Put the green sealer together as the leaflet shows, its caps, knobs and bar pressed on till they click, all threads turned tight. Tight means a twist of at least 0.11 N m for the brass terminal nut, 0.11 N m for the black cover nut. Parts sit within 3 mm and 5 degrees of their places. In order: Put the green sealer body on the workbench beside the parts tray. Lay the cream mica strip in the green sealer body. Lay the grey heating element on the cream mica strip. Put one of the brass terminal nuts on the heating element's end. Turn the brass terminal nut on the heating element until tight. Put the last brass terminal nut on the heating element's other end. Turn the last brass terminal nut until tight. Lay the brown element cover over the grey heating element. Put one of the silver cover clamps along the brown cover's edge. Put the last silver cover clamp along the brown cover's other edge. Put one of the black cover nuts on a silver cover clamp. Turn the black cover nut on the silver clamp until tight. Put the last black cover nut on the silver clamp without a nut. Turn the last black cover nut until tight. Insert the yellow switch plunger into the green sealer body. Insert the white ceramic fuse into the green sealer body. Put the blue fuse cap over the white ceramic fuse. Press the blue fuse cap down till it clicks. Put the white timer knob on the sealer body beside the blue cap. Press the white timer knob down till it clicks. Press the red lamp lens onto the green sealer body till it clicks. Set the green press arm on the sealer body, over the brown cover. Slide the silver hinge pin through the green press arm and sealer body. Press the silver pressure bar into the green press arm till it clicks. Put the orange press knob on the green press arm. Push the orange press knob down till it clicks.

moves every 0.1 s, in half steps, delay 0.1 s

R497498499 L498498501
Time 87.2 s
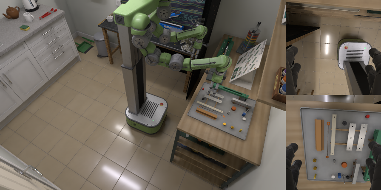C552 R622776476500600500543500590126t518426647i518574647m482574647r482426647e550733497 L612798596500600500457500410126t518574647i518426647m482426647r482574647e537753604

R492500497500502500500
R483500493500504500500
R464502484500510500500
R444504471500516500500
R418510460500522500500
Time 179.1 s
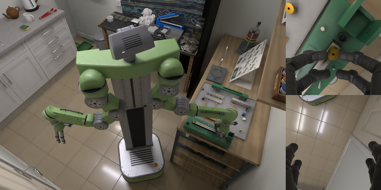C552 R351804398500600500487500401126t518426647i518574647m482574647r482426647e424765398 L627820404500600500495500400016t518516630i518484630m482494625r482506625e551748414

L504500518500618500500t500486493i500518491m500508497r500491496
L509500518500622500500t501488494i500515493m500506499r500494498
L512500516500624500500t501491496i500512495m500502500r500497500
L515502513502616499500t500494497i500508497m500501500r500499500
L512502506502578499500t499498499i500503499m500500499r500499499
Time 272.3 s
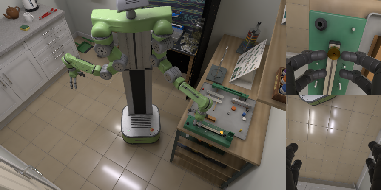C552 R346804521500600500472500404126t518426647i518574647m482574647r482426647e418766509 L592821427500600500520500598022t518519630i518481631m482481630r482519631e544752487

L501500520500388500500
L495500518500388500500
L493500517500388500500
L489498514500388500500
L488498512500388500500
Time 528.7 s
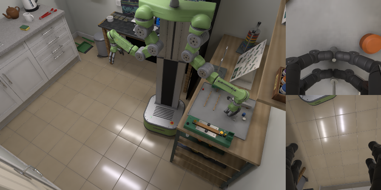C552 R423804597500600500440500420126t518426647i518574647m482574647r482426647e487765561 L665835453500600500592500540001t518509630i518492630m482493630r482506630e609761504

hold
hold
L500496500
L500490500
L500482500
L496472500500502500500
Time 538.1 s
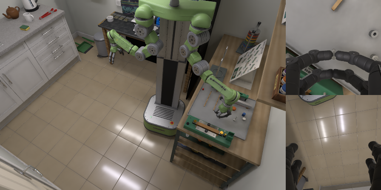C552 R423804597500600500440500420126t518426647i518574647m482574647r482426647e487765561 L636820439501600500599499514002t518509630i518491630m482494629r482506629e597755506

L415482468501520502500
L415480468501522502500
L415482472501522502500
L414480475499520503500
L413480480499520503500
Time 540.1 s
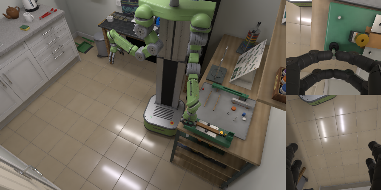C552 R423804597500600500440500420126t518426647i518574647m482574647r482426647e487765561 L573819423500600500593500463002t518509630i518491630m482494629r482506629e583753499

hold
hold
L503498501
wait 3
L501500502
L502502504
L504504503
L503504501
hold
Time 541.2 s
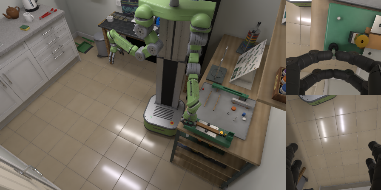C552 R423804597500600500440500420126t518426647i518574647m482574647r482426647e487765561 L573820423500600500593500463002t518509630i518491630m482494629r482506629e583754499

L500502500
L500502500
L501504502
hold
L501504502
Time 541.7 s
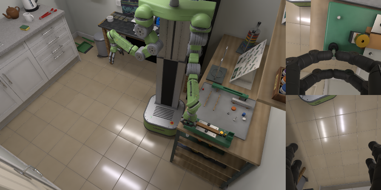C552 R423804597500600500440500420126t518426647i518574647m482574647r482426647e487765561 L573820423500600500593500463001t518509630i518492630m482494629r482506629e583754499

hold
hold
hold
L503500501
L503496501
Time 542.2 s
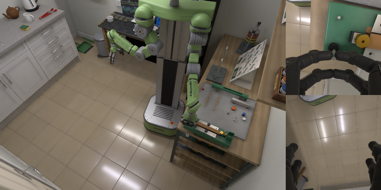C552 R423804597500600500440500420126t518426647i518574647m482574647r482426647e487765561 L573820423500600500593500463001t518509630i518492630m482494629r482506629e583754499

L501494502
L501492502
hold
hold
hold
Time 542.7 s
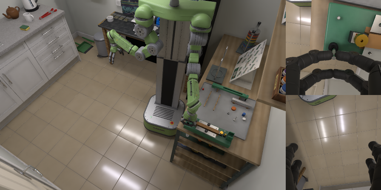C552 R423804597500600500440500420126t518426647i518574647m482574647r482426647e487765561 L573819423500600500593500463001t518509630i518492630m482494629r482506629e583754499

hold
L501500502
L501502502
hold
L500502500i500506498
L500502500
L501504502
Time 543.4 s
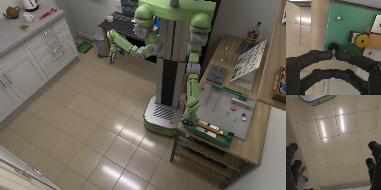C552 R423804597500600500440500420126t518426647i518574647m482574647r482426647e487765561 L573820423500600500593500463002t518509630i518491631m482494629r482506629e583754499

hold
L501504502
hold
hold
L501500502
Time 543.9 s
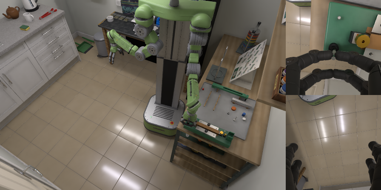C552 R423804597500600500440500420126t518426647i518574647m482574647r482426647e487765561 L573820423500600500593500463001t518509630i518491631m482494629r482506629e583754499

L501496502
L501494502
L500492500
hold
hold
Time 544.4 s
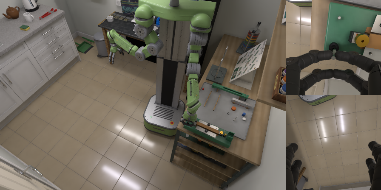C552 R423804597500600500440500420126t518426647i518574647m482574647r482426647e487765561 L573819423500600500593500463002t518509630i518491631m482494629r482506629e583754499

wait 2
L501500502
hold
L501502502
L501502502
L501502502
L500502500
L501504502
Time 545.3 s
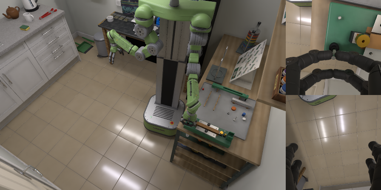C552 R423804597500600500440500420126t518426647i518574647m482574647r482426647e487765561 L573820423500600500593500463002t518509630i518491631m482494629r482506629e583754499

hold
L501502502
Li500507496
hold
L501500502
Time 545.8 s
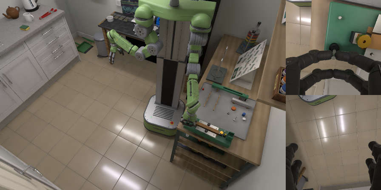C552 R423804597500600500440500420126t518426647i518574647m482574647r482426647e487765561 L573820423500600500593500463001t518509630i518492631m482494629r482506629e583754499

hold
hold
L501502502
L501506502
L501510502
L503514501
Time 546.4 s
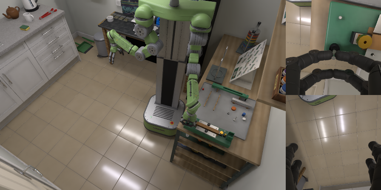C552 R423804597500600500440500420126t518426647i518574647m482574647r482426647e487765561 L573821423500600500593500463001t518509630i518492631m482494629r482506629e583755499

L503512501
L501508502
L501504502
hold
hold
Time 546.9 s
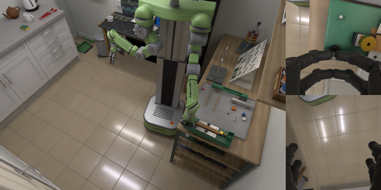C552 R423804597500600500440500420126t518426647i518574647m482574647r482426647e487765561 L573824423500600500593500463001t518509630i518492631m482494629r482506629e583755499

hold
Lt500498499i500503498m500502499r500498499
Lt500499500i500501500m500501500r500499500
Lt500501500i500499500m500499500r500501500
Lt500502500i500498500m500498500r500502500
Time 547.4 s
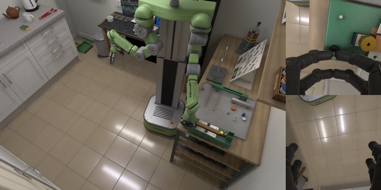C552 R423804597500600500440500420126t518426647i518574647m482574647r482426647e487765561 L573824423500600500593500463003t518510631i518491631m482493630r482506630e583755499

Lt500503500i500498500m500498500r500502500
Lt500503500i500497500m500497500r500503500
Lt500503500i500497500m500496500r500504500
Lt500501499m500496500r500504500
Lm500497501
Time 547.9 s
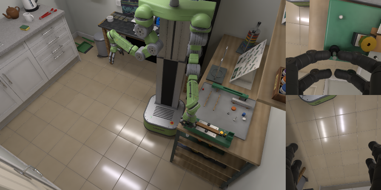C552 R423804597500600500440500420126t518426647i518574647m482574647r482426647e487765561 L573824423500600500593500463011t518514631i518487631m482489630r482511630e583755499

Lm500498501r500502501
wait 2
L501492502t500500501m500499500r500501500
L503482501
L510472502500498500500r500501500
L520466504500494500500t500501500i500498500m500498500r500502500
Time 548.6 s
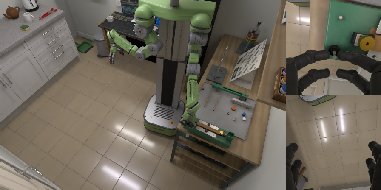C552 R423804597500600500440500420126t518426647i518574647m482574647r482426647e487765561 L573822423500600500593500463011t518514631i518487631m482486631r482513631e583754499

L541468511500488500500
L565474515500482500500t500502500i500498500m500498500r500502500
L591484518500474500500t500503500i500498500m500498500r500502500
L609492523500468500500m500498500r500502500
L621502526500464500500t500503500i500497500m500497500r500503500
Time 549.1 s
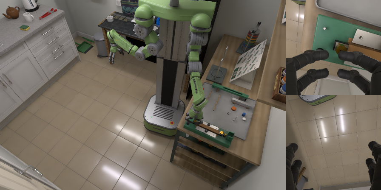C552 R423804597500600500440500420126t518426647i518574647m482574647r482426647e487765561 L589815426500600500598500479016t518516631i518484631m482484631r482516631e588752504

L628504527500464500500m500498500
L630506526502462499500t500504500i500496500m500496500r500504500
L631508528502462499500t500502500i500498500m500498500r500502500
L629508529501462497500t500504500i500496500m500496500r500504500
L631508528501462497500t500501500i500498500m500498500r500502500
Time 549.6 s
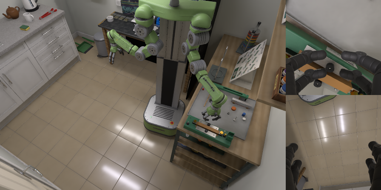C552 R423804597500600500440500420126t518426647i518574647m482574647r482426647e487765561 L625817434499600500599501515025t518521631i518480631m482480631r482520631e595753505

L631508528501462497500t500502500i500497500m500497500r500503500
L630508526499462498500
L630506526499462498500
L630508526501462497500
L630510526501462497500
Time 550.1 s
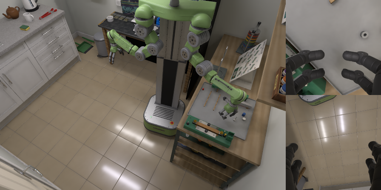C552 R423804597500600500440500420126t518426647i518574647m482574647r482426647e487765561 L655819441499600500589501545029t518522631i518477631m482477631r482523631e609752499

L628514525501464497500
L620520524499466498500
L611526524499468498500
L594528519498472496500
L576526514500478496500
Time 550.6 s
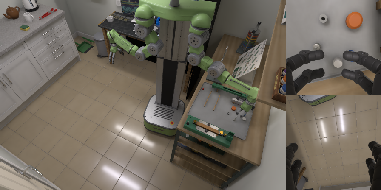C552 R424804597500600500440500420126t518426647i518574647m482574647r482426647e487765561 L688825448499600500570501571029t518523631i518477631m482477631r482523631e628749493

L549520510501486497500
L527512505499492498500
L510504502499496498500
hold
hold
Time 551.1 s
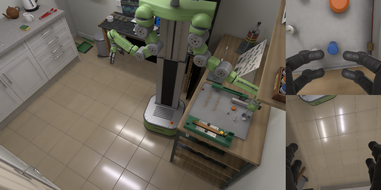C552 R424804597500600500440500420126t518426647i518574647m482574647r482426647e487765561 L696829449499600500564500577029t518523631i518477631m482477631r482523631e635747492

hold
hold
hold
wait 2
L496500502
hold
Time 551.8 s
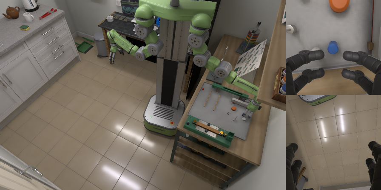C552 R424804597500600500440500420126t518426647i518574647m482574647r482426647e487765561 L695829449500600500564500577029t518523631i518477631m482477631r482523631e634748492

L498498501
hold
hold
L498504501
L498508501
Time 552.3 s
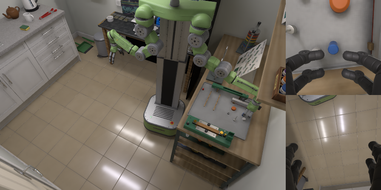C552 R424804597500600500440500420126t518426647i518574647m482574647r482426647e487765561 L695829449500600500564500577029t518523631i518477631m482477631r482523631e634748492

L498514501
L497518499
L499520498
L498520501
L499514503
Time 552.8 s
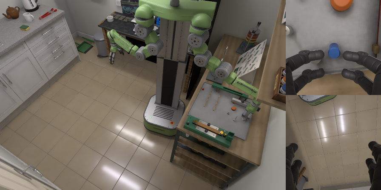C552 R424804597500600500440500420126t518426647i518574647m482574647r482426647e487765561 L695835449499600500564500576029t518523631i518477631m482477631r482523631e635749491

L501506502
L500502500499500498500
L498500501
hold
Lt500496500i500504500m500503500r500497500
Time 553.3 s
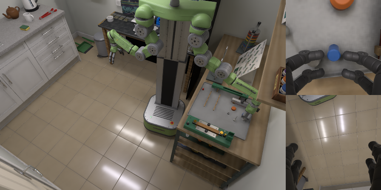C552 R424804597500600500440500420126t518426647i518574647m482574647r482426647e487765561 L695835449500600500564500576029t518522631i518477631m482477631r482523631e635749491

Lt500494500i500506500m500505500r500495500
Lm500505500r500495500
Lt500497500i500506500m500505500r500495500
Lt500503500i500501499m500505500r500495500
Lt500500499i500506497m500504498r500495498
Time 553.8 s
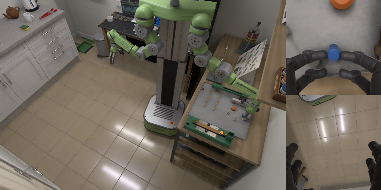C552 R424804597500600500440500420126t518426647i518574647m482574647r482426647e487765561 L695835449500600500564500576019t518518631i518483632m482483631r482517631e635749491

Lt500495496i500510494m500508495r500491495
Lt500491494i500514492m500512492r500488492
Lt500491495i500512494m500509494r500491494
Lt500489496i500514494m500508497r500493497
hold
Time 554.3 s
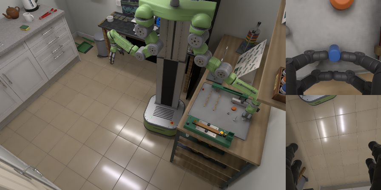C552 R424804597500600500440500420126t518426647i518574647m482574647r482426647e487765561 L695835449500600500564500576016t518517630i518484630m482493625r482506625e635749491

Li500515493m500505499
Lt500492496i500515493m500504499r500496499
Lt500495497i500511495m500499501r500500501
L498496501t500496498i500508497m500497502r500502502
L498494501t501497498i500506497m500496502r500504502
L498488501t501497499i500505498m500496502r500504502
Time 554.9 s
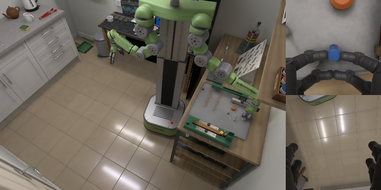C552 R424804597500600500440500420126t518426647i518574647m482574647r482426647e487765561 L695835449500600500564500576017t518517631i518484631m482491628r482508628e635749491

Re500498500 L496482502t500498499m500496502r500504502e493508503
L491474500500502500500i500504498r500503501e487508506
L479468497500506500500t500497498i500505498m500499500r500501500e479506508
L461458492500512500500t500495498i500507497m500502499r500498499
L439454489500518500500t500493496i500510495m500505497r500495497
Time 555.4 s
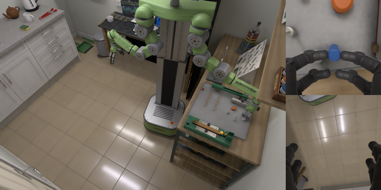C552 R424804597500600500440500420126t518426647i518574647m482574647r482426647e487764561 L691828448500600500568500574017t518518631i518484631m482488629r482511629e630751493

L417450485500524500500t500491496i500513494m500508496r500493496
L400450482501528502500m500506497
L386458480501532502500t500493497i500512494m500502499r500498499
L378468477501536502500t500494497i500510495m500499500r500500501
L372478475501538502500t500496498i500508497m500497502r500502502
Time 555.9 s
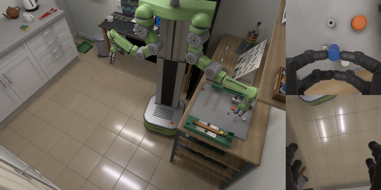C552 R423804597500600500440500420126t518426647i518574647m482574647r482426647e487764561 L669817443501600500582499557016t518517631i518485631m482493626r482507626e612753498

L372484473501538502500t500497498i500506497m500496502r500503502
L370490474501538502500i500505498m500496502r500504502
L368490475501538502500t500497498i500504498r500504501
L368490475501538502500t500498499m500497501r500503501
L369490472500540504500t500497498i500505497m500499500r500501500
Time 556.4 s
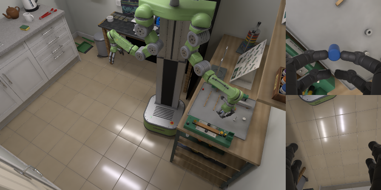C552 R423804597500600500440500420126t518426647i518574647m482574647r482426647e487764561 L636814436502600500597499526017t518518631i518484631m482489629r482511629e597753504

L370490474500540504500t500495498i500508496m500503499r500497499
L368490475501538502500t500492496i500512494m500507497r500494497
L370490474501538502500t500490495i500514493m500509495r500491495
L370490474501538502500m500506496r500494496
L374494474499538503500t500493496i500512494m500501499r500498499
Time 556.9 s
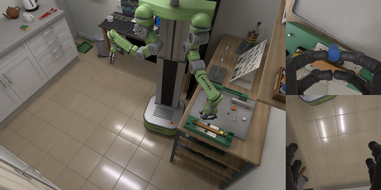C552 R423804597500600500440500420126t518426647i518574647m482574647r482426647e487764561 L602811429501600500600499492016t518517630i518485631m482494626r482506626e589752504

L380498476499536503500t500495498i500510496m500499501r500501501
L397506479501530502500t500496498i500508496m500498501r500502501
L418510482501524502500t500497498i500506497m500497502r500504502
L446518489499516503500t500497499i500505498m500496502r500504502
L469520495499510503500t500497499i500504498m500496502r500504502
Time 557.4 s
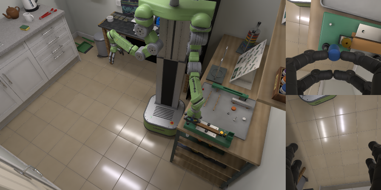C552 R423804597500600500440500420126t518426647i518574647m482574647r482426647e487764561 L576812423501600500594499465017t518518630i518484631m482491627r482509628e584752499

L487518500
L498512501t500495498i500506498m500501500r500499500
L501508502t500494497i500508496m500503498r500497498
Lt500493497i500510496m500504498r500496498
Lt500494497i500510495
